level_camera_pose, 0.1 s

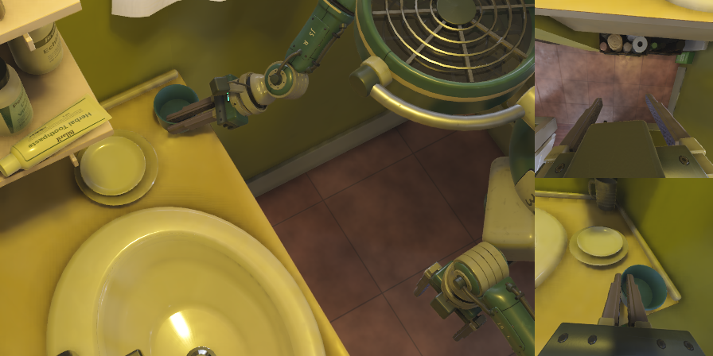R -93 1310 672, -81 59 -6, -14 -9 99, 9. L 340 1290 337, 0 100 0, -63 0 78, 80. Camera 2167, 5 92 40, 100 -5 0
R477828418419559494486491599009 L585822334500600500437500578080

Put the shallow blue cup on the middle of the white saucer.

R476821417419558494486492599000
